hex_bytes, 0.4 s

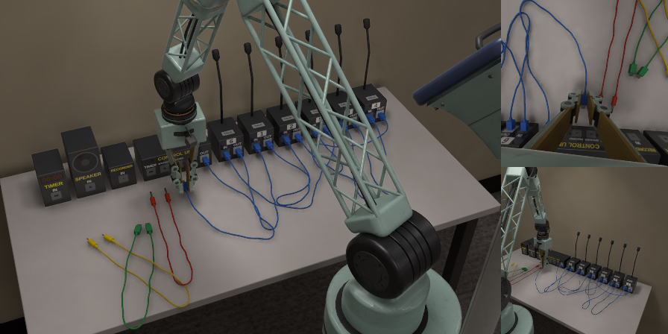R -179 1258 1387, 0 100 0, -95 0 -31, 14. Base. Camera 1317, 0 65 76, 100 0 0

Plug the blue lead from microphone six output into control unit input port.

51C5E47C27FE80774FFFF800800800
